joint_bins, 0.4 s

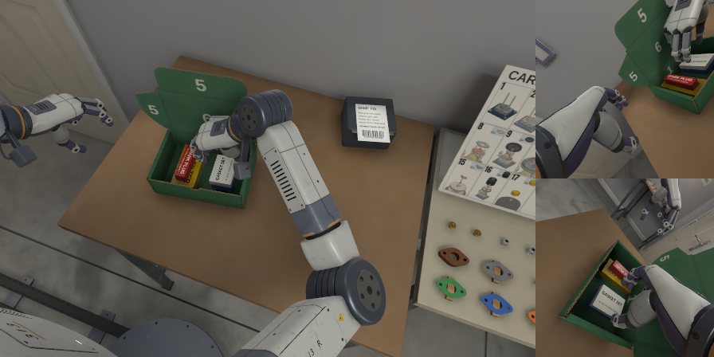R joints 55 28 -48 95 81 -83 -49, 535 -54 885, 14 1 -99, -15 99 -1, 60, tips 15 9 125, 24 84 126, 7 84 125, -10 40 66, -21 39 59. L joints 55 73 -61 139 39 -61 57, 470 210 934, 24 -8 -97, -93 27 -25, 63, tips 15 -8 124, 24 -86 126, 6 -86 126, -10 -41 66, -21 -39 59. Torso joints 633. Camera 189 -283 1513, 47 16 -87, 34 -94 1

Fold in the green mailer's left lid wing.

113 139 140 150 119 144 186 73 128 140 128 128 117 128 128 117 128 128 128 128 128 128 128 131 91 128 79 131 139 155 86 128 119 128 128 139 128 128 138 128 128 128 128 128 128 128 128
